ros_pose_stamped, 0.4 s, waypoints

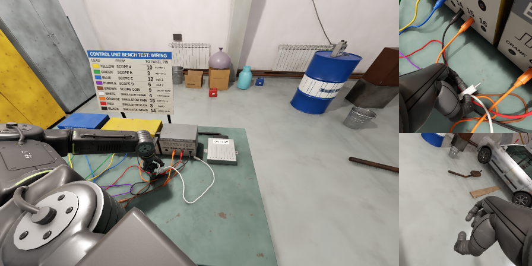R 378 -489 188, 3 5 -100, 86 -50 0, 14, tips 14 21 90, 14 58 91, 6 37 62, -8 34 55, -18 33 50. L 331 420 41, 32 -48 -82, 34 -74 57, 1, tips 14 -30 89, 15 -47 91, 5 -38 52, -9 -36 47, -18 -35 43. Base. Head 35 42. Camera 120 48 610, 61 43 -67, 57 -82 0
right_pose: {position: {x: 0.3777, y: -0.4886, z: 0.1876}, orientation: {x: -0.866, y: -0.499, z: -0.024, w: 0.015}}
right_gripper: {position: 0.0135}
right_thumb: {thumb_x: 0.0138, thumb_y: 0.0212, thumb_z: 0.0903}
right_index: {index_x: 0.0144, index_y: 0.0578, index_z: 0.0914}
right_middle: {middle_x: 0.0056, middle_y: 0.0369, middle_z: 0.0619}
right_ring: {ring_x: -0.0082, ring_y: 0.0343, ring_z: 0.0552}
right_little: {little_x: -0.0181, little_y: 0.0328, little_z: 0.0496}
left_pose: {position: {x: 0.3308, y: 0.4198, z: 0.0411}, orientation: {x: 0.928, y: 0.215, z: 0.104, w: 0.285}}
left_gripper: {position: 0.0005}
left_thumb: {thumb_x: 0.0145, thumb_y: -0.0296, thumb_z: 0.0894}
left_index: {index_x: 0.0155, index_y: -0.0472, index_z: 0.0914}
left_middle: {middle_x: 0.0052, middle_y: -0.0383, middle_z: 0.0523}
left_ring: {ring_x: -0.0088, ring_y: -0.0359, ring_z: 0.0472}
left_little: {little_x: -0.0184, little_y: -0.0354, little_z: 0.0429}
base: {forward: 0.0000, left: 0.0000, turn_left: 0.000}
head: {pan: 0.611, tilt: 0.733}

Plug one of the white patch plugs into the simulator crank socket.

right_pose: {position: {x: 0.3776, y: -0.4889, z: 0.1875}, orientation: {x: -0.866, y: -0.498, z: -0.024, w: 0.016}}
right_gripper: {position: 0.0142}
right_thumb: {thumb_x: 0.0145, thumb_y: 0.0207, thumb_z: 0.0901}
right_middle: {middle_x: 0.0056, middle_y: 0.0369, middle_z: 0.0620}
right_ring: {ring_x: -0.0081, ring_y: 0.0343, ring_z: 0.0547}
right_little: {little_x: -0.0180, little_y: 0.0328, little_z: 0.0496}
left_pose: {position: {x: 0.3412, y: 0.4263, z: 0.0370}, orientation: {x: 0.918, y: 0.257, z: 0.112, w: 0.282}}
left_gripper: {position: 0.0000}
left_thumb: {thumb_x: 0.0172, thumb_y: -0.0494, thumb_z: 0.0763}
left_index: {index_x: 0.0207, index_y: -0.0272, index_z: 0.0745}
left_middle: {middle_x: 0.0052, middle_y: -0.0383, middle_z: 0.0522}
left_ring: {ring_x: -0.0090, ring_y: -0.0362, ring_z: 0.0471}
left_little: {little_x: -0.0181, little_y: -0.0354, little_z: 0.0429}
base: {forward: -0.0001, left: 0.0000, turn_left: 0.000}
head: {pan: 0.609, tilt: 0.733}
